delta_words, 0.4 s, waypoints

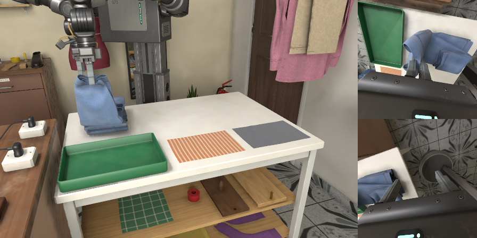R -489 307 1301, 0 100 0, -23 0 97, 90. L -321 258 939, 2 100 -8, -23 9 97, 9. Base. Camera 1313, -1 41 91, 100 2 0

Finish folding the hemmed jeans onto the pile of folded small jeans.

R right 0 L left 21 down 13 away 92 tipnear 4 tipright 1 close 4 B500500500
